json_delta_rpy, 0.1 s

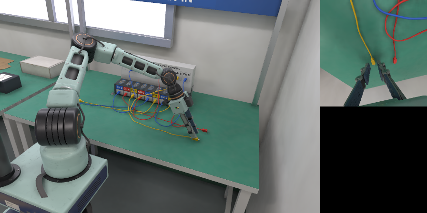R 479 -317 42, 0 -50 -87, 100 -1 0, 26. Base. Camera -407 -434 674, 82 26 -50, 34 -94 6

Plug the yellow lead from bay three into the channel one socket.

{"arm": {"position": {"x": 0.6, "y": -0.1, "z": -4.2}}}
